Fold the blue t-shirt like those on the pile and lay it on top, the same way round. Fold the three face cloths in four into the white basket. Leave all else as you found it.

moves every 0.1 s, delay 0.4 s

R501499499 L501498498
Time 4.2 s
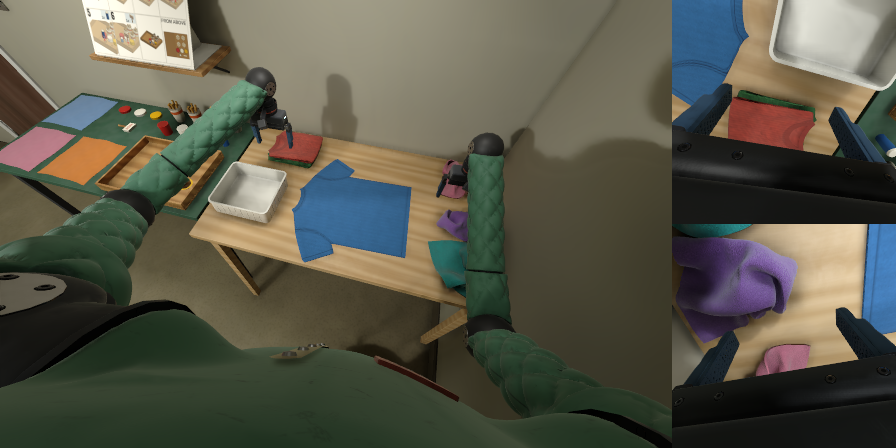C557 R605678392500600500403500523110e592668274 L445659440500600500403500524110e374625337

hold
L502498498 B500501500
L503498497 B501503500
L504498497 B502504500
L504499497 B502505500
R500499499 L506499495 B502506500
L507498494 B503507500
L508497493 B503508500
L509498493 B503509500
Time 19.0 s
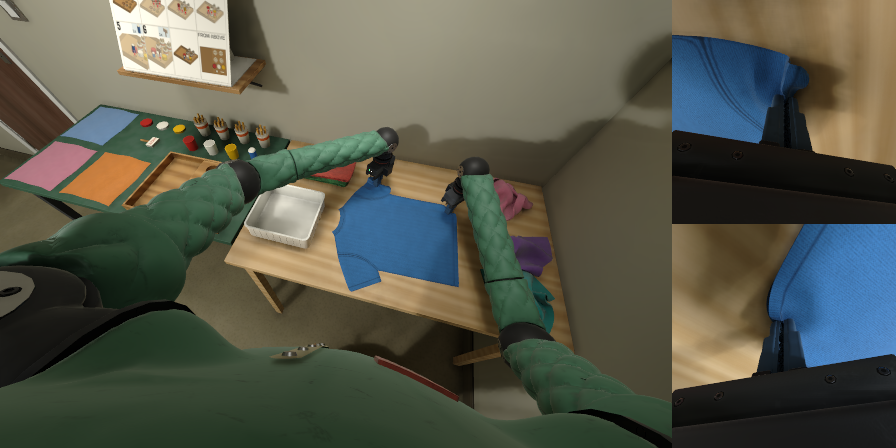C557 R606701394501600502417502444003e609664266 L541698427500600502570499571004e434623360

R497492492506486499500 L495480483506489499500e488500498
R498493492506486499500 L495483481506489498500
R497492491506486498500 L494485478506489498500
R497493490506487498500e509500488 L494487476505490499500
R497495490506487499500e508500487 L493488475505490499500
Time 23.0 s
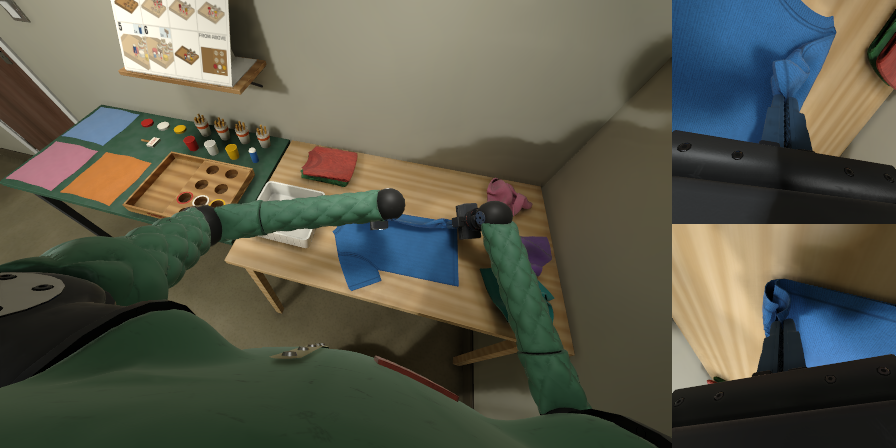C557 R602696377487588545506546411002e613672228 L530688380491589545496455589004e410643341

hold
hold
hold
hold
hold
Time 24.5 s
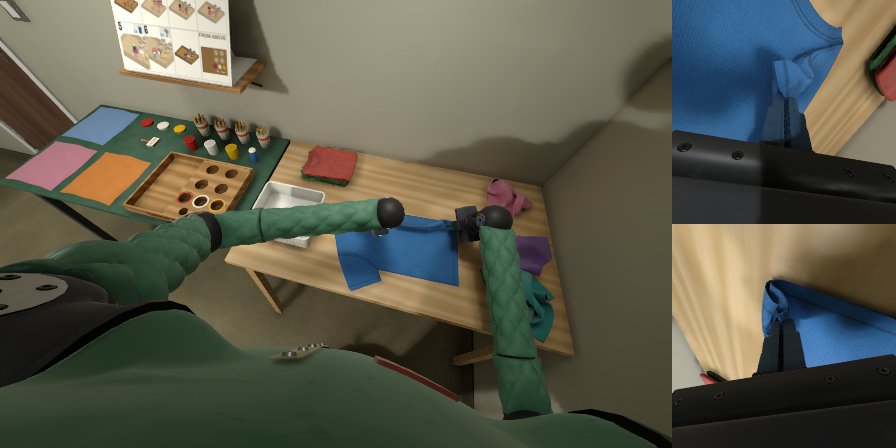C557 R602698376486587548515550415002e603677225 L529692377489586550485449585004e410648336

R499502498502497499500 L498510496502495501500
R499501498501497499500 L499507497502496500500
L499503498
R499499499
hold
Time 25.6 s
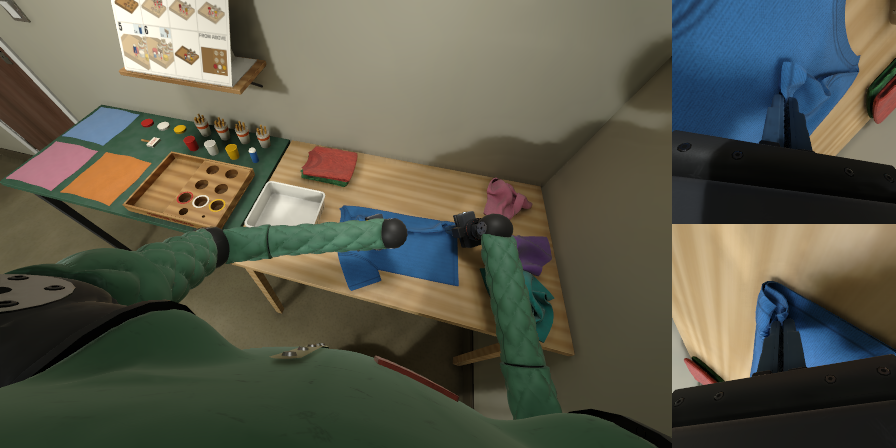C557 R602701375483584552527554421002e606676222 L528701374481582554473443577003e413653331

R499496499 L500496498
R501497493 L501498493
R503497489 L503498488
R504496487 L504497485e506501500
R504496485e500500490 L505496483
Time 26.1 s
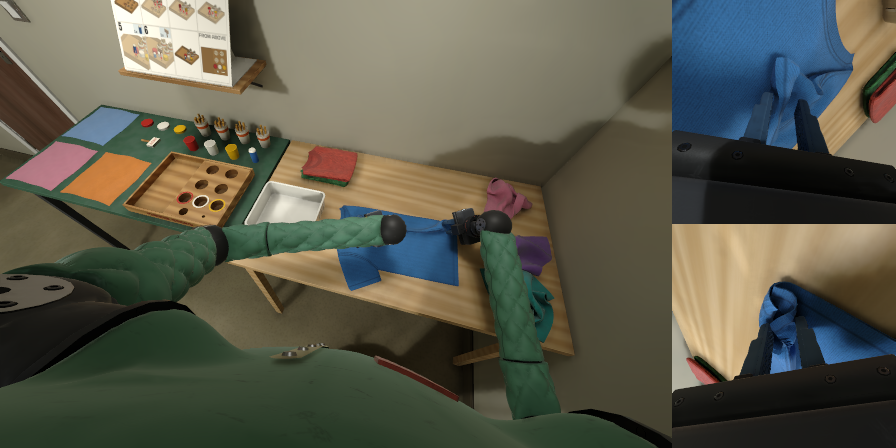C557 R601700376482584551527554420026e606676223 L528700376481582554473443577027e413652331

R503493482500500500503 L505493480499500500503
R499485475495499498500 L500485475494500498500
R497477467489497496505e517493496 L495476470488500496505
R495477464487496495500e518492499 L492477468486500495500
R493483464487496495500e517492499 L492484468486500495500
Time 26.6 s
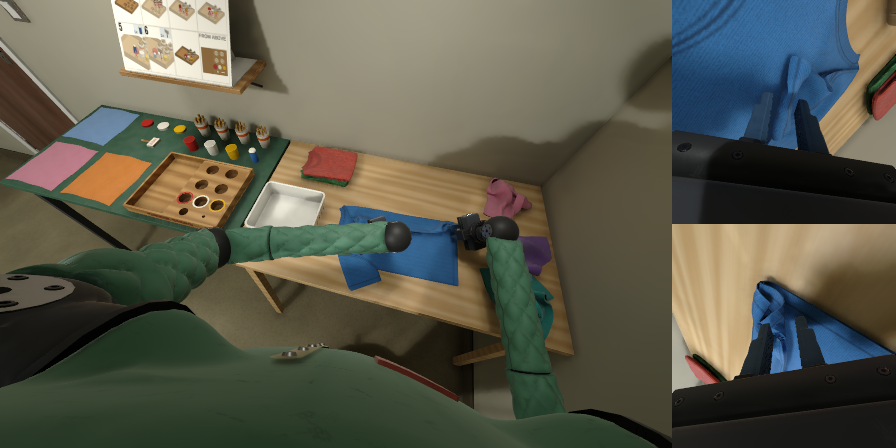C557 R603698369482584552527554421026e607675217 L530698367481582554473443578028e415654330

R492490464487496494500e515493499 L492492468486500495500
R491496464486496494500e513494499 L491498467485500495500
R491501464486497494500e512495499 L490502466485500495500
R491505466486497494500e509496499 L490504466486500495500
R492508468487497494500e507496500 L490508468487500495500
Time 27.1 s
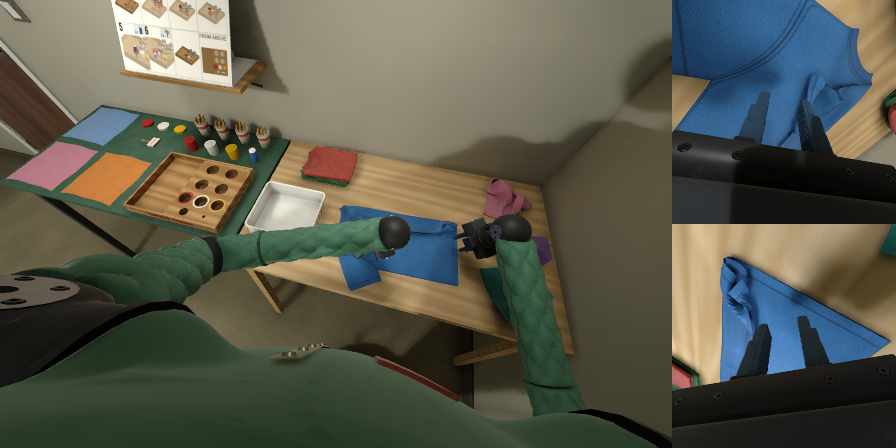C557 R600689351488594531536533413031e616671212 L527689351489594532469466589033e409657324

R492509472488497495500e505497499 L491510471488500496500
R493509478491498496500 L492510477491500497500
R495507485494499497500 L494508484494500498500
R496504491 L497505491
L499501497499500499500
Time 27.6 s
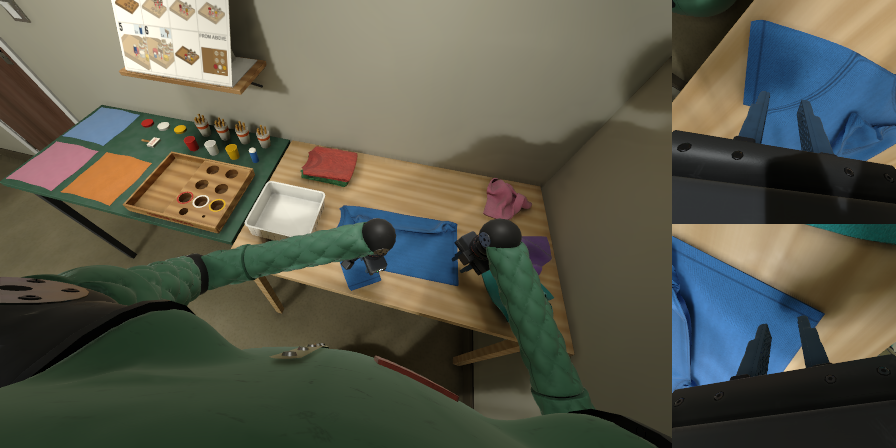C557 R596693333498600506544507410031e621669209 L522693333498600506467494594033e401662313

hold
hold
R500497507499502500503 L501497506
R501496515500504500504 L503496514500501500503
R502495524500506500500 L505495522
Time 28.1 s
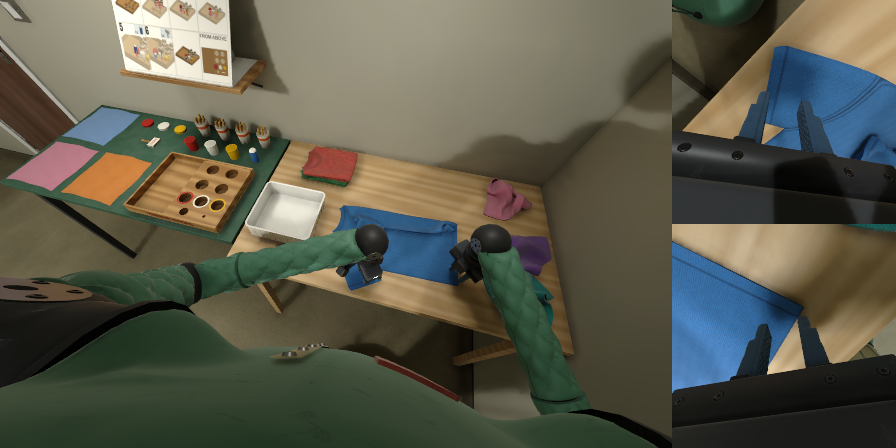C557 R595695329500600501545501410031e622668208 L521696329500600500467500594033e399663309

R503494529500508500500e488508533 L507494527500501500503
R504492535500509500500e485508538 L508493531500502500500
R504492536500510500505e487505540 L508493532500502500500
R504492536500510499500e488503540 L509492533501502500500
R503492537501510499500 L509492533500502500504
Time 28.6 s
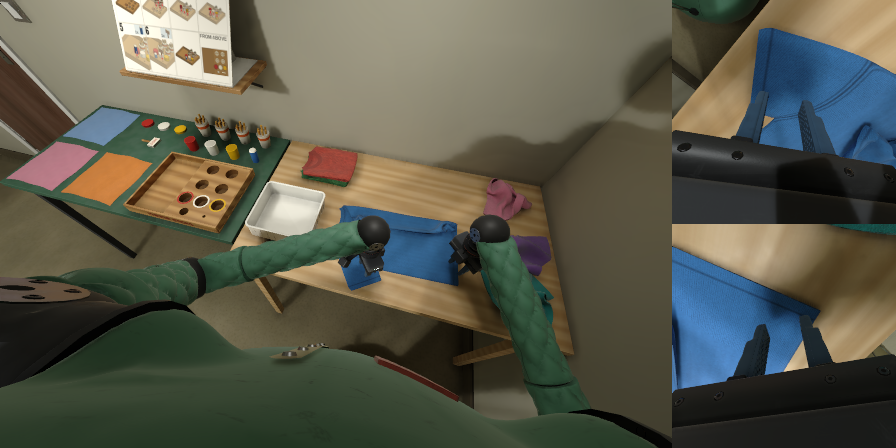C557 R596694339500600500536500407035e618670219 L524694338500600500469500595038e402661315

R503491537501510500500 L509492533500502499500
R504491536500510500504 L509492533501502499500
R504492533500510500500 L508492530501502500500
R503493530500509500500e488497534 L507493527500502500503
R502495522501506499500e489498527 L505495520
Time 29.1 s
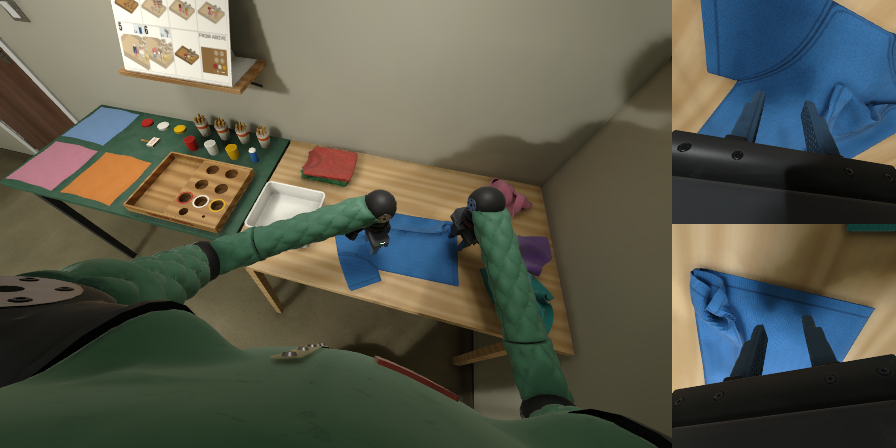C557 R599690359500600500518500402040e612672239 L529690356500600500472500596042e409657324

R500495516501504499500e493497520 L503495515
R500496507 L501497506
R500497502500501500500 L500498501
hold
hold
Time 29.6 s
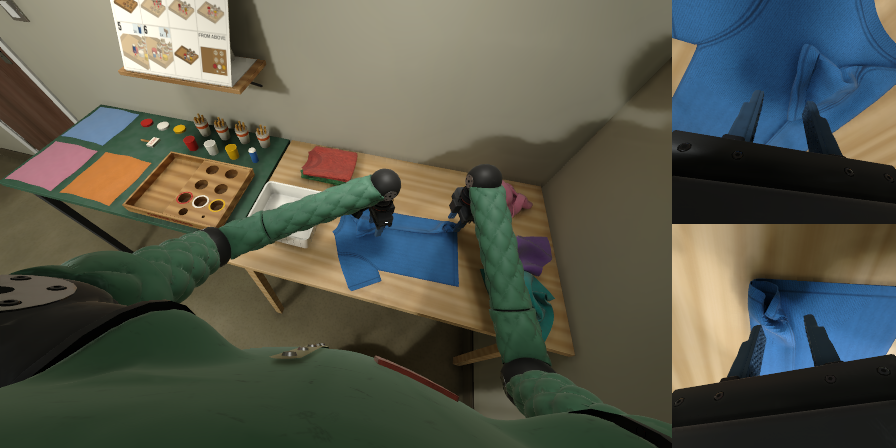C557 R601688373500600500504500400044e607671252 L533688369500600500475501597045e415653330

hold
hold
hold
R499499499
hold
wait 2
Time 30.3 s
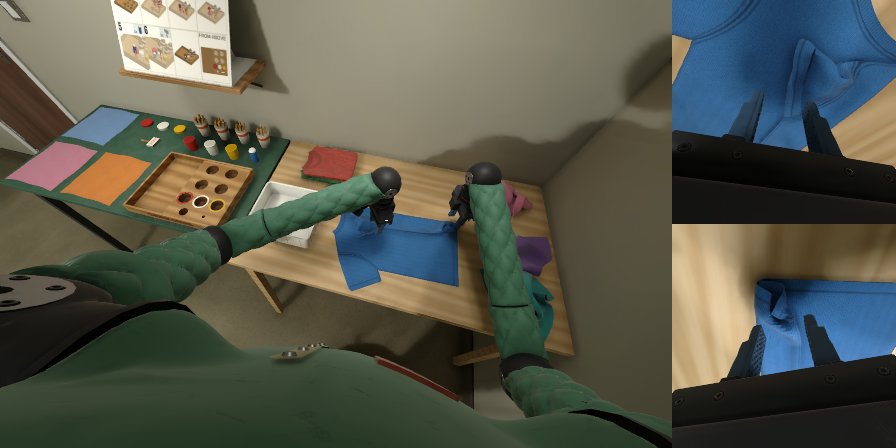C557 R601688374500600500503500400044e607670254 L533688370500600500475500597045e415653331

R496499502500497500496 L497500507500500500496
R492499505500494500488 L494500514500500500487
R488501507501491500500 L491501521500499500500
R486502508501488500490 L490503525500498500490
R485504509500486500500 L490505525501497500500
R485507510500485500490 L490507525501497500490
R487509509500485500500 L491509522500498500500
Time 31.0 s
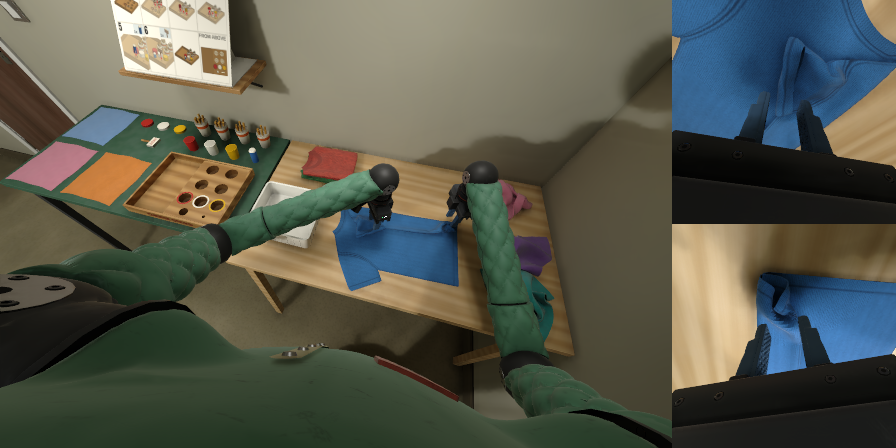C557 R598689376500600500511500401032e608670255 L531689376500600500474500597032e414652332

R489510507500486500497 L492511519500498500497
R490514507500486500500 L494515516
R492517506500487500500e499498508 L496517511500499499500
R498520501501490500500 L498519502
R503519495501494500500 L500519493
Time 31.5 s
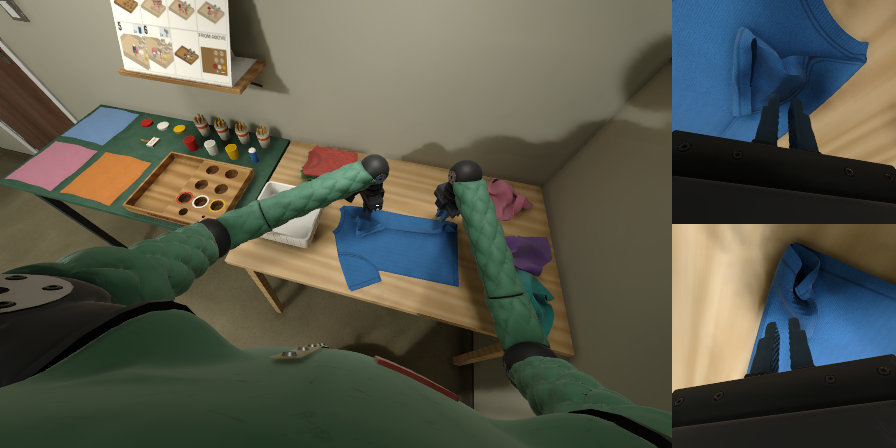C557 R591694381500600500538500408009e611667260 L527694389500600500470500595008e413650334

R506511492 L502511488501500500500
R507503491500499500500 L503502487
R507499491 L503498487
R507498491 L502499487
R507498492 L502499487
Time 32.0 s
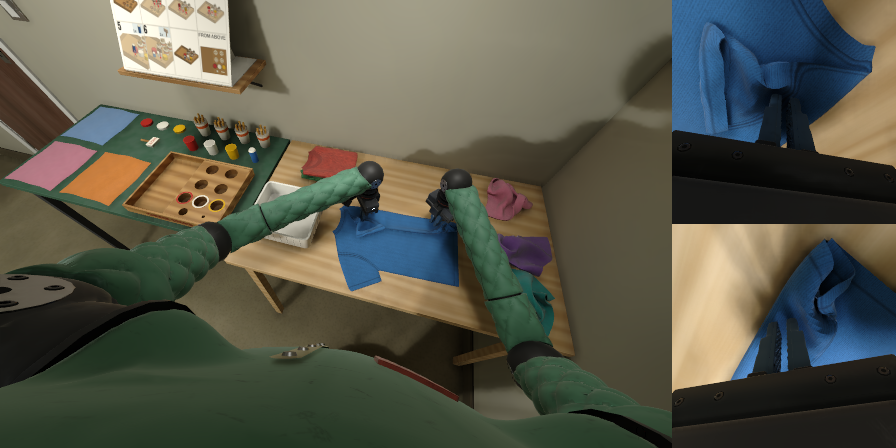C557 R591703381500600500552500415009e613667257 L526704389501600500469500595008e413652331

R507499491 L502499487
R507499491 L502499487
R508498491 L502499486
R507498491 L503498486
R507499491 L503498487
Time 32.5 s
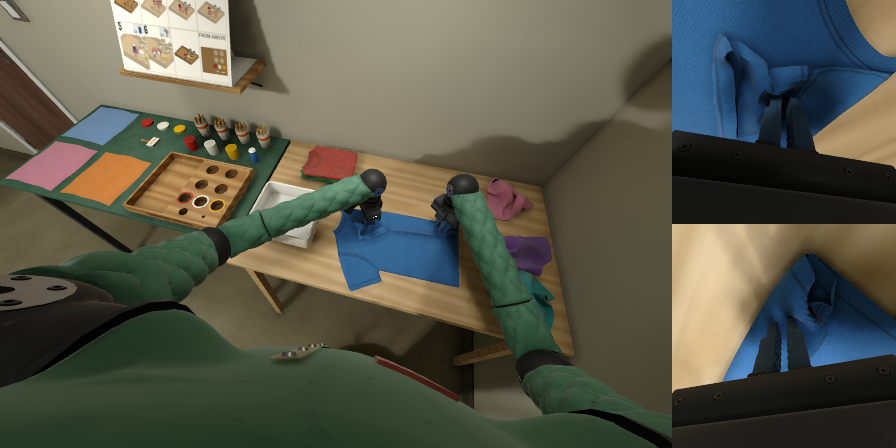C557 R595704377500600500553500415009e616667253 L528703382501600500469500595008e413654329

R507499491e500501496 L502499487
R507499491 L501500487
R506499490 L502499486
R507498491 L502499487
R507498491 L502499487
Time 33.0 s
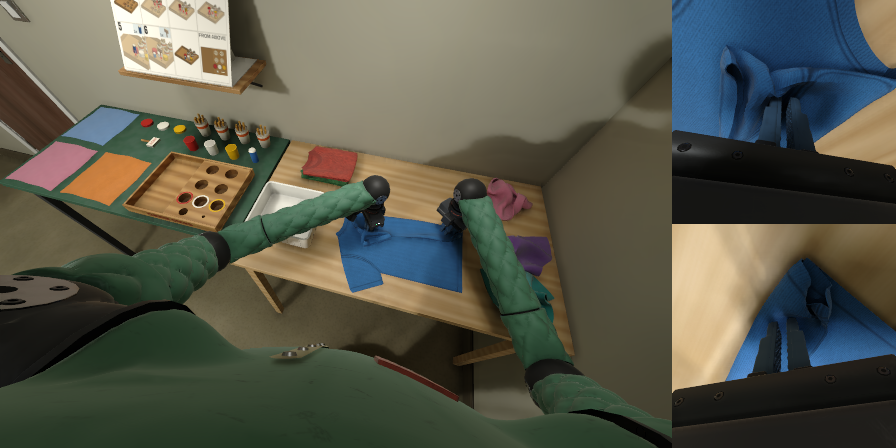C557 R599704373500600500553500415009e618667249 L529703376501600500469500595008e413655327

R506498491 L502499487
R506499491 L502498487
R507499491 L502498487
R507498492 L502499487
R507498491 L502499487
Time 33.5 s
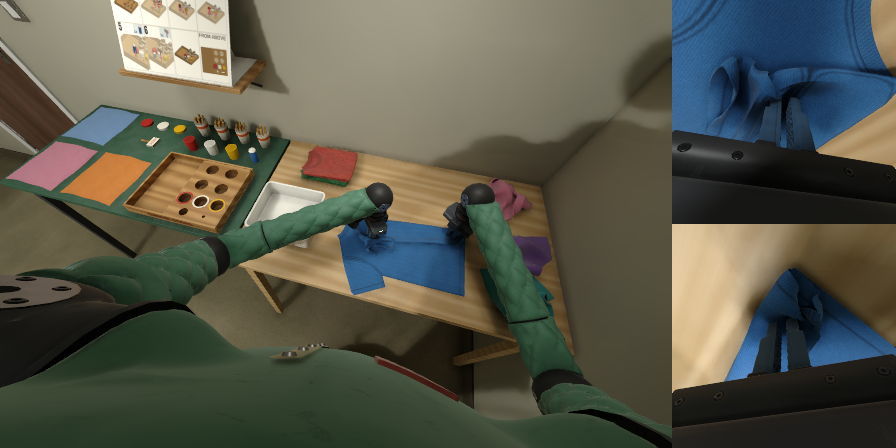C557 R603704368500600500553500415008e621666244 L531704369501600500469500595008e413657324

R507499491 L502499486
R506498491500501500506 L502498486500500500507
R505491490500502500500 L501492487
R503484489500504500517 L500484488500500500517
R498476490500505500500e497502500 L498476488
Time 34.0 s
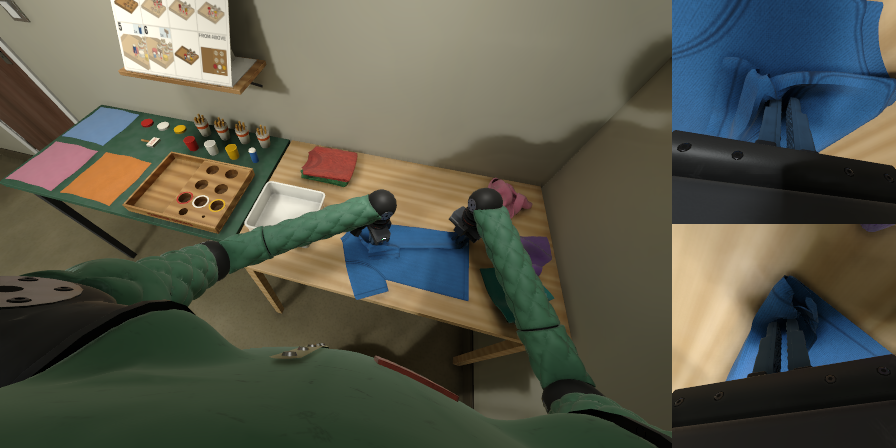C557 R608704363500600500553500415008e624665239 L533703362501600500469500595008e413659322

R492470490500506500508e495503503 L495471489500500500508
R488471492500507500500e503497505 L494472490
R488475494500507500500e511492507 L494476490
R492486496e509494507 L496485493
L498495498
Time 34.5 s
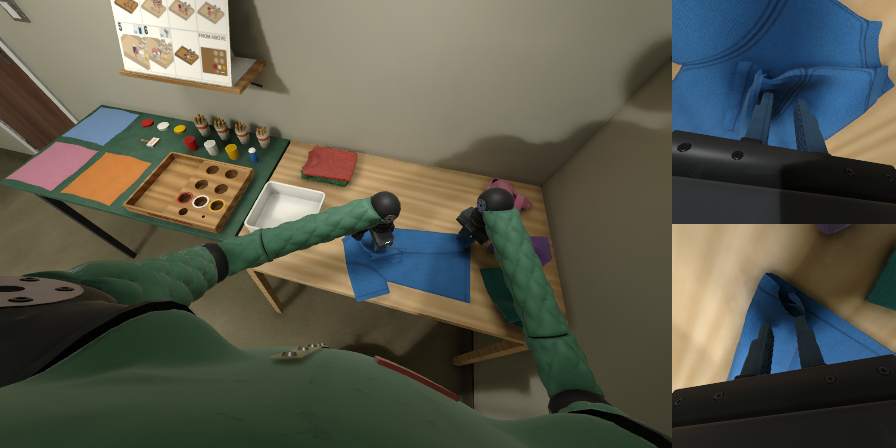C557 R608694358500600501546501411033e624666236 L532694355501600500469500595033e412659322

hold
hold
hold
hold
R499497499
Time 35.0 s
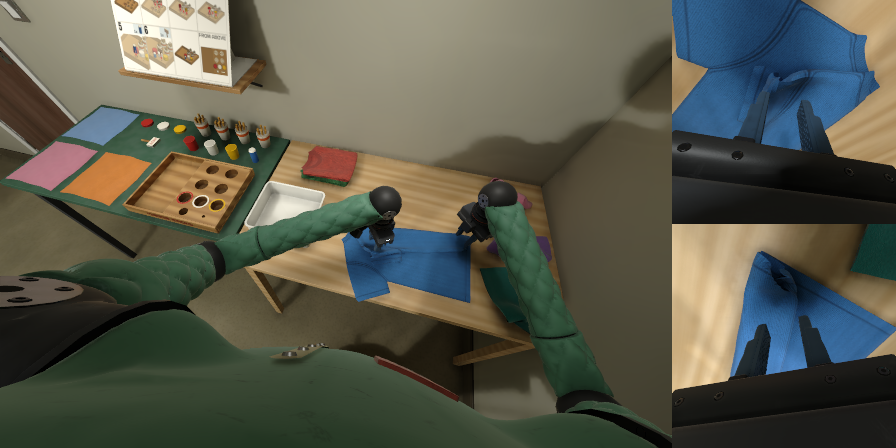C557 R605688357500600501540501408033e628664236 L531688353500600500469500595033e411659322

hold
R499498500
hold
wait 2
R500499499500503499500e502498505 L502500497500501500500
R503501499500507499500e506495504 L506502494500503500497
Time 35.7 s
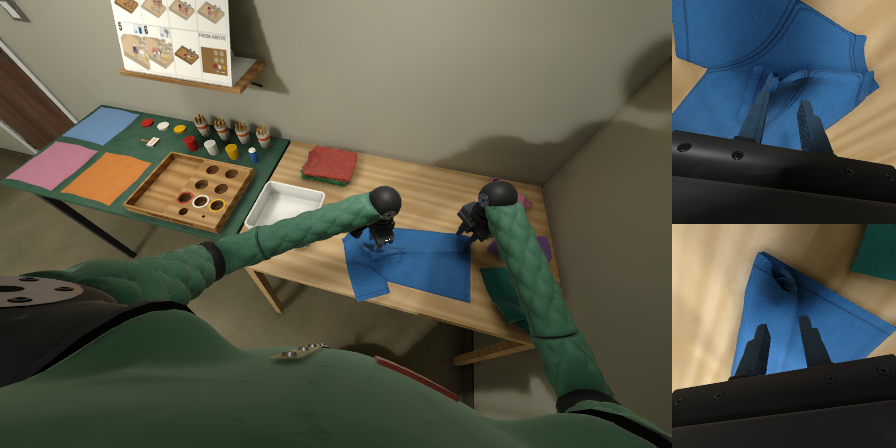C557 R605688357500600500540501409033e628664236 L531688353500600500469500595033e411659322

R506503500500510500500e510492504 L510505491500505500500
R507504500500512501500e511492504 L512507489500506500500
R508504500500514500500e504498503 L514508488500506500497
R509504500500515500500 L515507488500506500495
R507504500500514500500 L513507488500507500500
R506503500500512500500 L511506490500506499500
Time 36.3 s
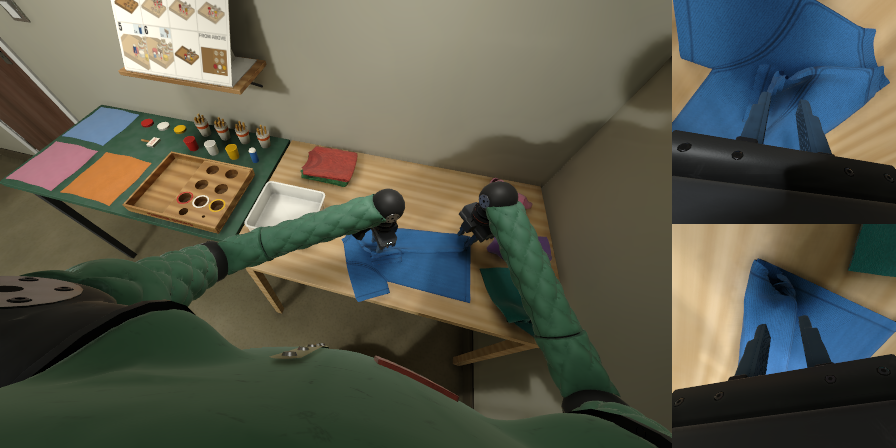C557 R607689357500600500529500404033e632661236 L534690350500600500474500597030e414659322

R505502500500510500500 L509505491500504499500
R503502500500507499500 L506503494500503500500
L503501496
R500499499
hold
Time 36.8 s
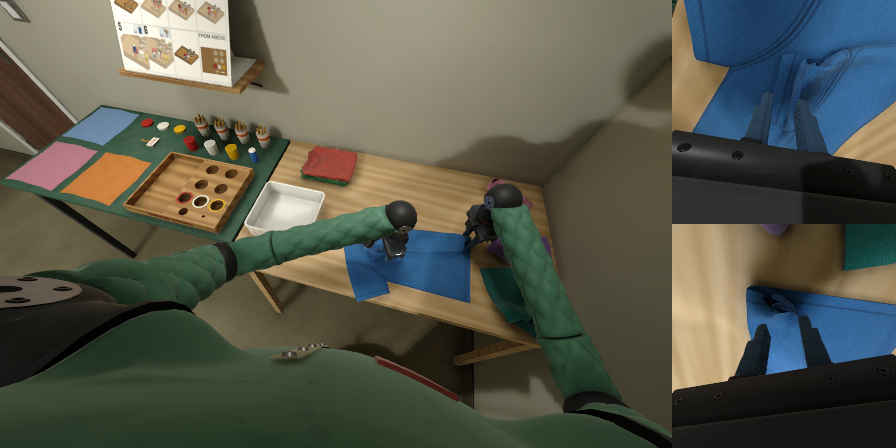C557 R611692358500600500504500400033e629663235 L542694345500600500485500599025e420660322

hold
R497506497500503500492 L498506500
R495515495500506500500 L498512501
R496518496 L498514501
R499515499501501500500 L498512500
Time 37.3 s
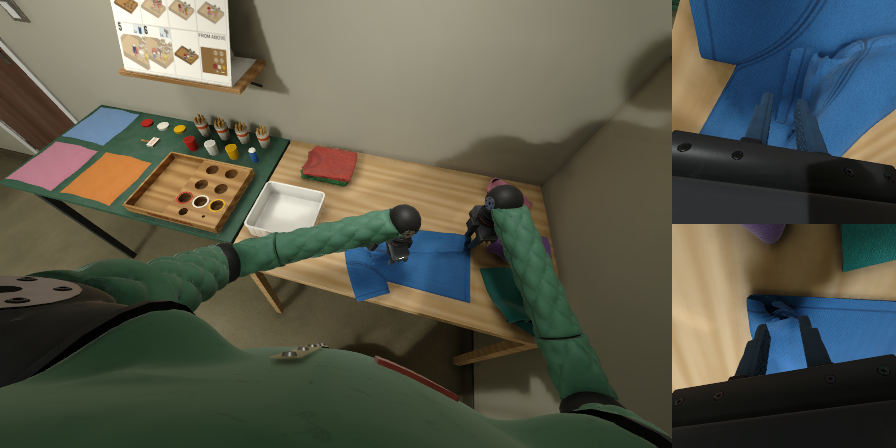C557 R612693358500600500500500400033e629663235 L543695343500600500487500599025e420661322

R499513499e494503501 L499510499
R499510499e494503502 L499507499
R499505499 L499504499
R499502499 L499503500
hold
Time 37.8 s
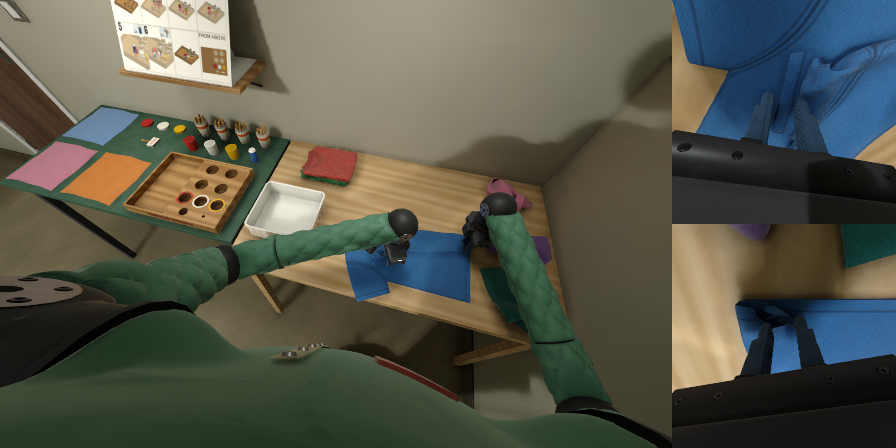C557 R611701357500600500494500400025e626665232 L543702344500600500487500599025e420661321

R499500499
R499500500500500500495 L499500499500500500495
R499499500
hold
hold
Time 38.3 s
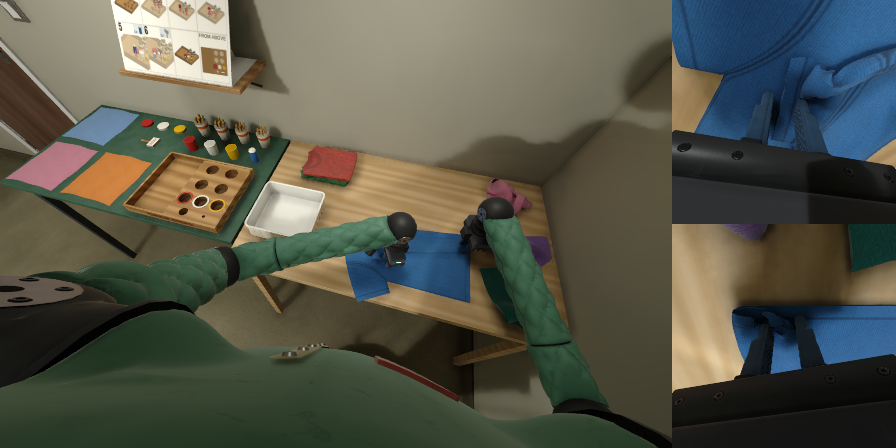C557 R611704357500600501494501400026e625666232 L543704344500600500487500599025e420662321

R499499499500500500496 L499499499500500499496
hold
L499500499500500500500
R499499499500500500495 L499500499500500500495
hold
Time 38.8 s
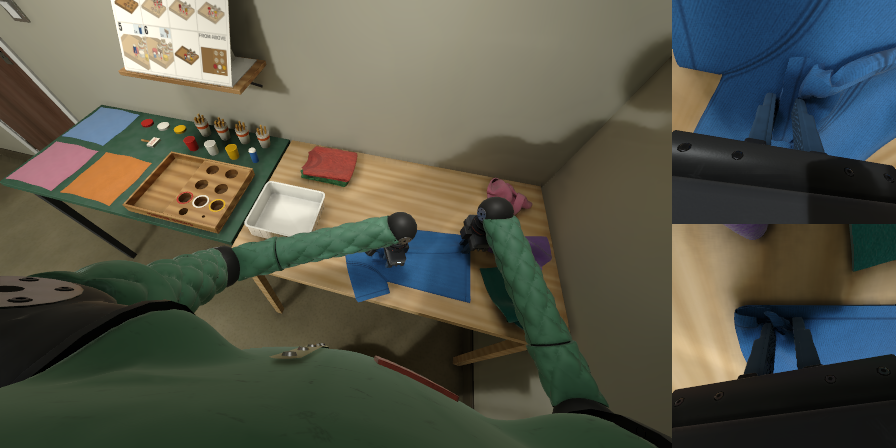C557 R611704357500600501494501400017e625666232 L543704344500600500487500599016e419662320

R499499499499500500497 L499500499500500500497
hold
hold
R499499499500500500497 L499499499499500500497
hold
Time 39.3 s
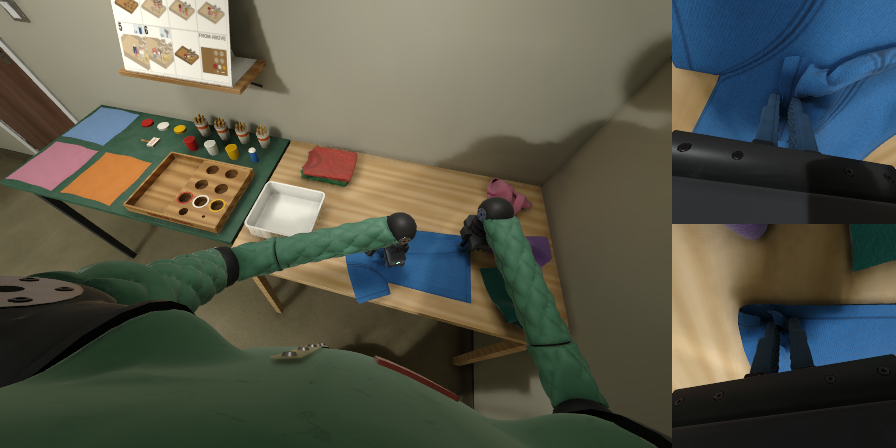C557 R611704357500600501494501400009e625666232 L543704344500600501487499599007e419662321

R499499499500500500503 L499500499500500500504
R499499499500500499495 L499500499500500500495
hold
R499499500500500500500
hold
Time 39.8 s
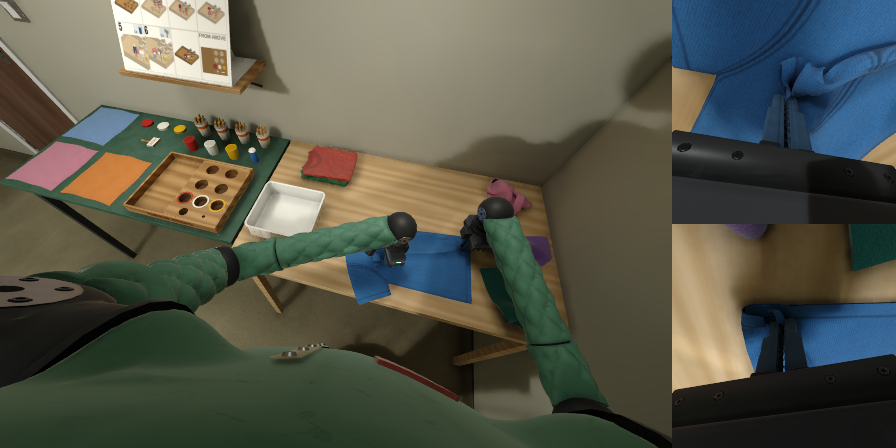C557 R611704357500600500494500400004e625666232 L543704344500600500487500599003e420662321

R499499499
hold
hold
hold
L499499500
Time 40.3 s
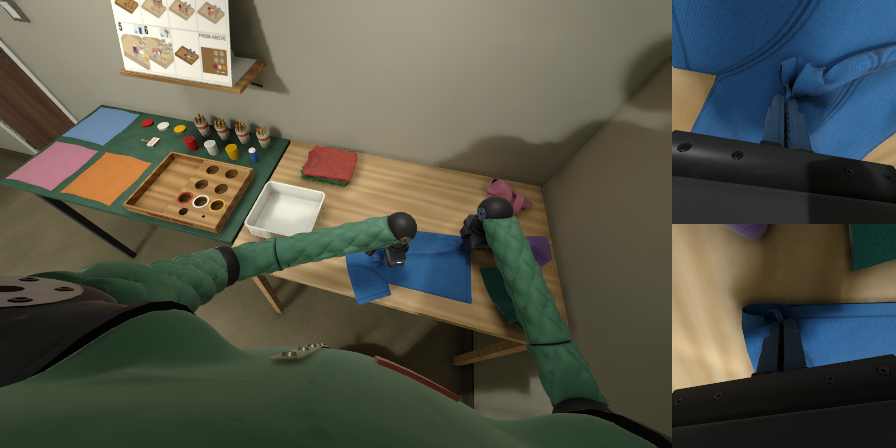C557 R611704357500600500494500400003e625666232 L543704344500600500487500599003e420662321

R499496500 L499494500
R499492500 L499488500
R500490501 L499484502e502494508
R500490501 L499483503e503494509
R499493501 L499489502e503497506
hold
L499498499
hold
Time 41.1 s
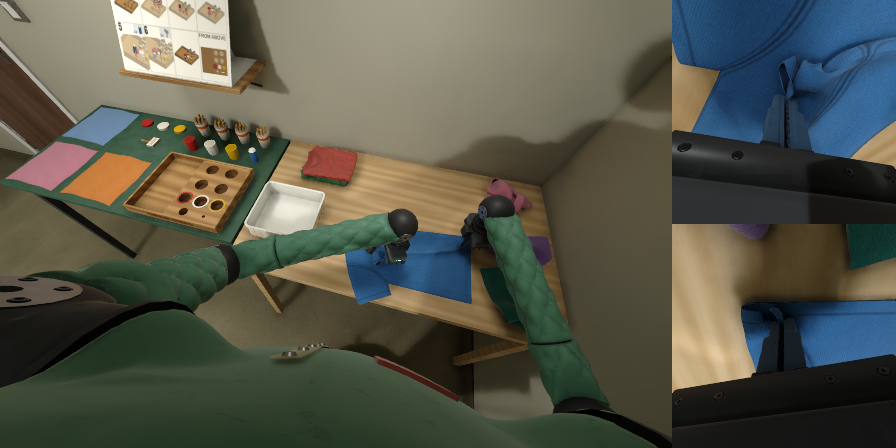C557 R612701357500600500494500400003e626665233 L543699345500600500487500599003e420660323

hold
hold
R499497500 L499491500
R500495501 L500483502
R500493503 L500476504
R500493504 L500471507
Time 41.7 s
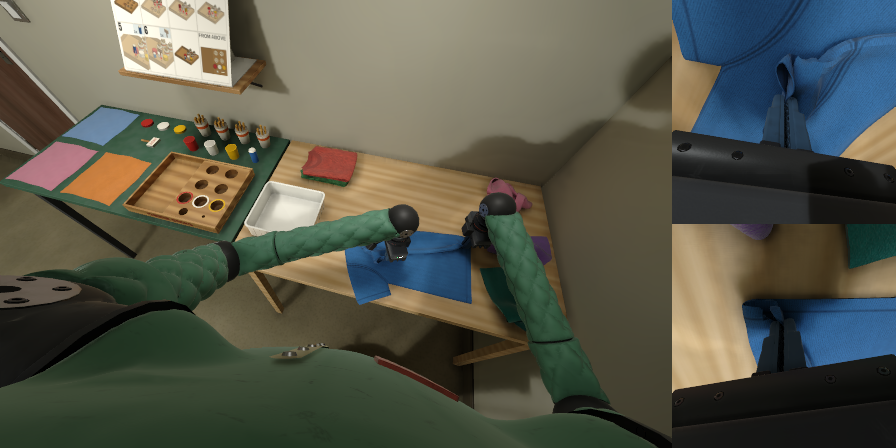C557 R611700357500600500494500400003e626665233 L543697345500600500487500599003e420660323

R500492505 L500469510e506487519
R501492505 L501469512e502476531
R501492506 L501470516e500465541
R500493506 L501472519e499460544
R501492507 L502472524e501462540
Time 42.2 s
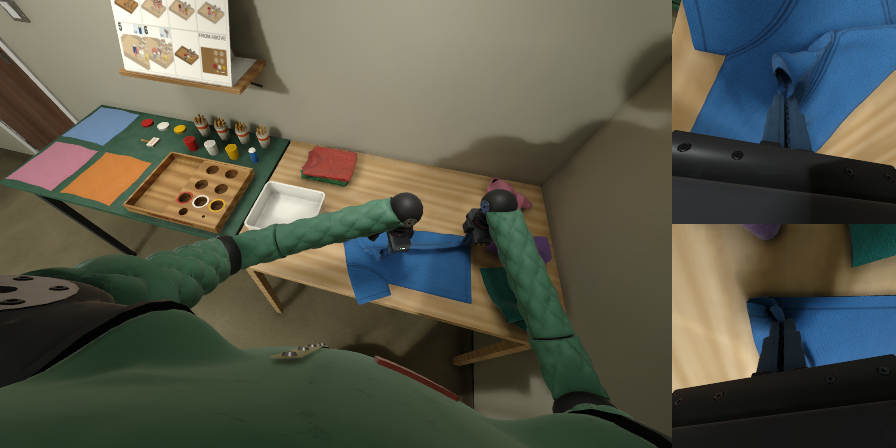C557 R612698359500600500494500400003e626665236 L543684348500600500487500599003e422656329

R501493507 L503474527e505473526
R501494507 L504478529e508482517
R501495506 L504485529
R502496507 L505491531
R502496508 L506495533
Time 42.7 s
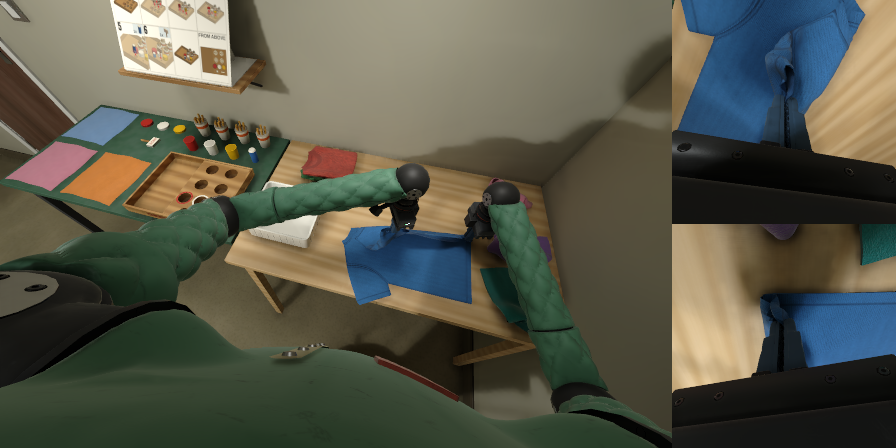C557 R613694363500600500494500400003e627664239 L545670360500600500487500599003e422638348

R501497508 L506500533
R502498508 L506500534
R502498508 L507500534
R502497508 L507501534
R501498507 L506502531
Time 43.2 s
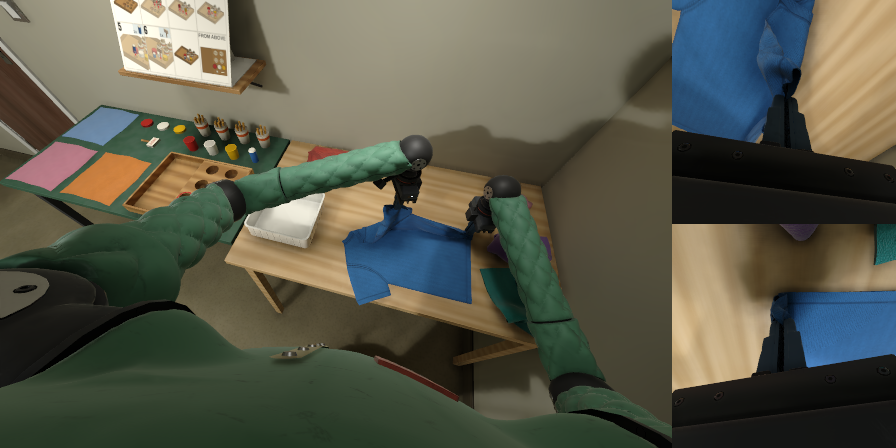C557 R614693367500600500494500400003e627663244 L549666378500600500487500599003e427632354

R501499507 L506503530
R501500507 L506507528
R502501507e494500512 L506512528
R502502507 L507517527
R501503507 L507520525
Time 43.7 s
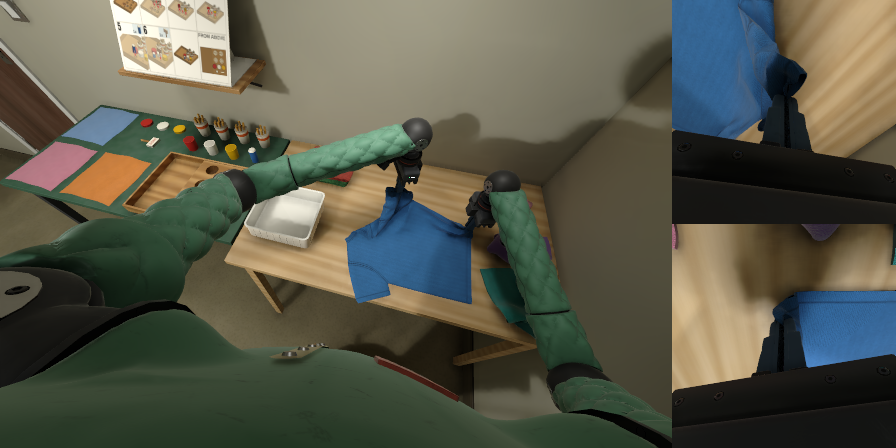C557 R616693372500600500494500400003e627662248 L553668396500600499487500599003e433627358

R500504506 L506522523
R500504505 L506520519
R500502504 L504516514
R500501502 L502511509
L501505504
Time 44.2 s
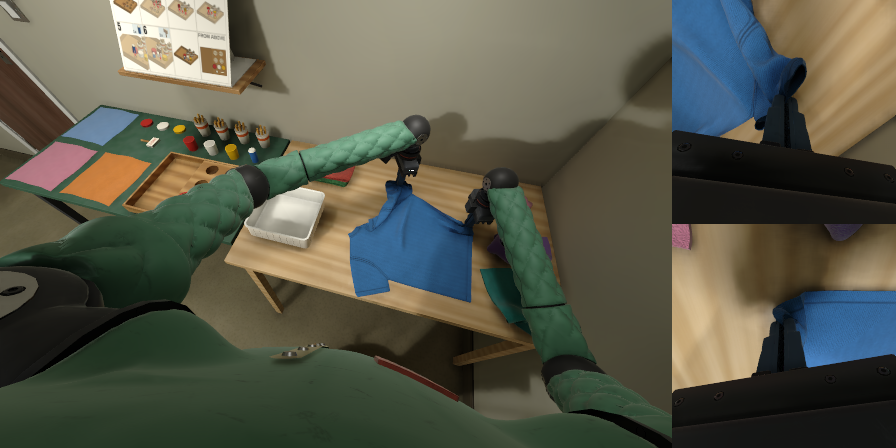C557 R617696376500600500494500400003e625662251 L557679411500600499487501599003e442626359

R499498500
hold
hold
hold
hold
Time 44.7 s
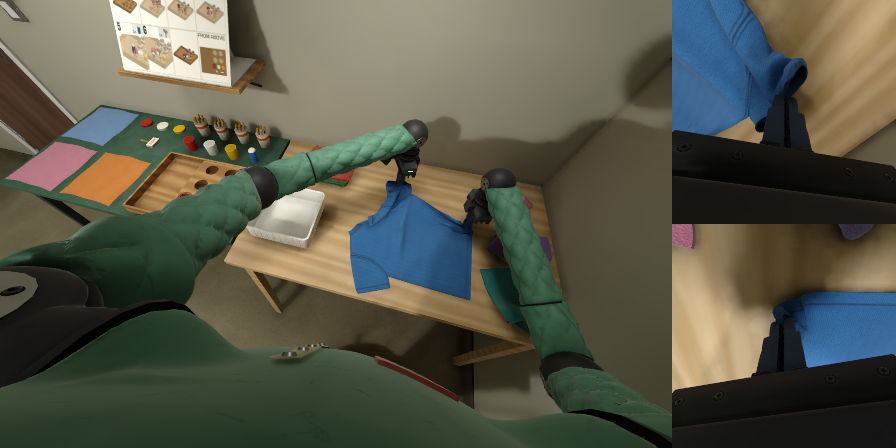C557 R617697377500600500494500400003e625662252 L559685416500600500487500599003e446626358

R500499500 L497500500499503500500
R500500500 L495501501498506500500
R500501501 L494503503496510500500
R500501502 L493505503495513500500
R500501502 L493507504495514500500
R500502502 L494508505494515500500
R500502502 L496509506494516501500
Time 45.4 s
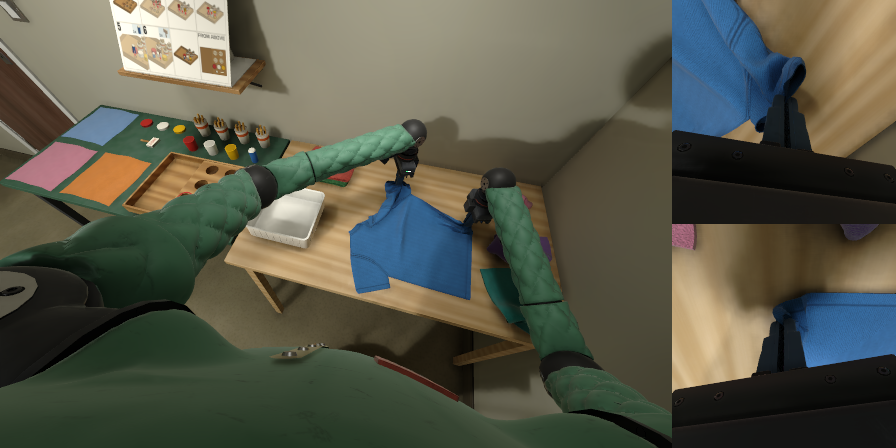C557 R617698378500600500494500400003e625662253 L558686417500600496497504600003e446625359

R500502501 L497510506494516501500
R500502501 L499510506494516501500
R500502502 L500510506495516502500
R500502502 L501512507495516503500
R501502502 L502513508495515503500
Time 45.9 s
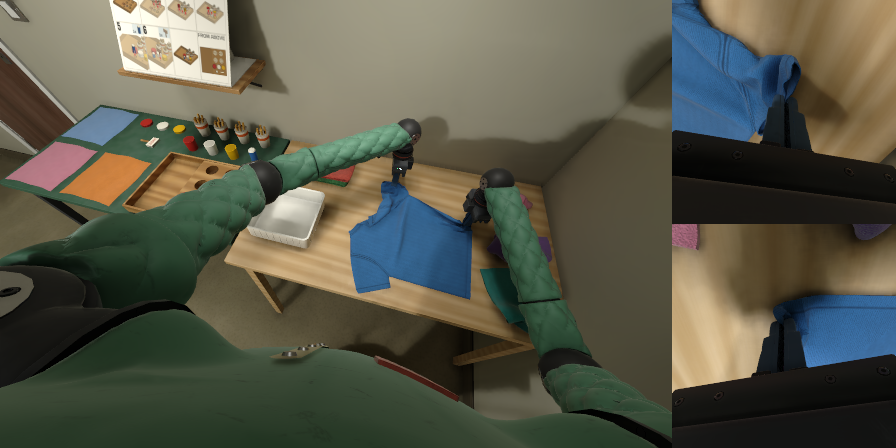C557 R618700379500600500494500400003e624661253 L556692420496599485526515595003e451623360

R501502502 L502513509495515503500
R500502501 L502512508496513502500
R499501500 L502509505497510502500
R499500500 L501506503498507501500
L500501501500504500500
